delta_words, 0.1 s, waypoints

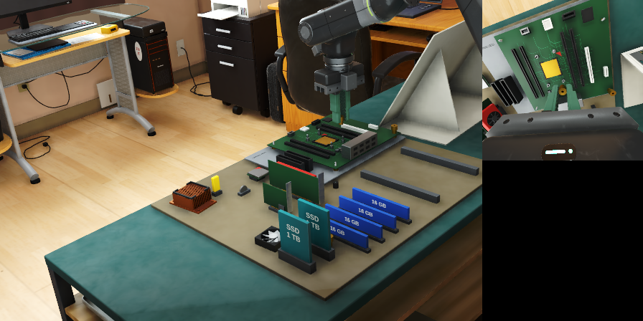R 180 576 1402, 0 100 -1, 86 0 51, 15. Base. Camera 670, -4 43 90, 100 10 0

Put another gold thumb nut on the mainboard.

R right 6 away 44 ccw 9 close 15 B500500501
